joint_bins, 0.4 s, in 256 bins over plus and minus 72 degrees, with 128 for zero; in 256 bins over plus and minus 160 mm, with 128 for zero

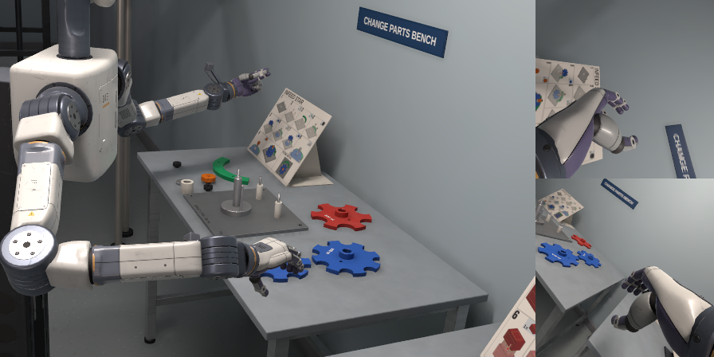R joints 16 60 -15 93 116 -50 -61, 559 -321 213, 31 40 -86, 53 68 50, 56, tips 15 11 125, 21 82 126, 4 82 125, -12 83 122, -27 85 109. L joints -9 53 39 73 -70 -5 -127, 464 832 393, 89 9 45, -2 -97 23, 52, tips 15 -13 125, 24 -80 125, 7 -80 126, -10 -40 66, -21 -39 59. Torso joints 831. Base. Camera 548 -1542 887, -2 94 -35, 100 5 8

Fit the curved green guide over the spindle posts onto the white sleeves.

128 128 128 128 128 128 128 148 128 128 128 128 128 128 128 128 128 128 128 128 128 128 128 125 133 130 120 169 124 162 138 128 128 128 128 128 128 128 128 128 128 128 128 128 128 128 128 128 128 128
